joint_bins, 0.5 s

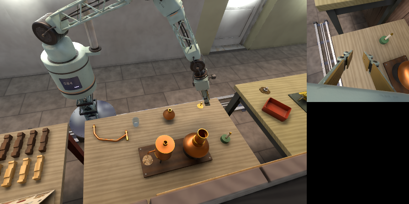R joints -65 60 86 -4 7 4, 469 938 173, 20 41 -89, 90 -43 1, 44. Torso joints 223. Base. Camera 1067 343 1027, -60 19 -78, 24 97 5

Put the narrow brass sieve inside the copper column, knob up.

114 143 127 110 113 147 64 128 128 128 128
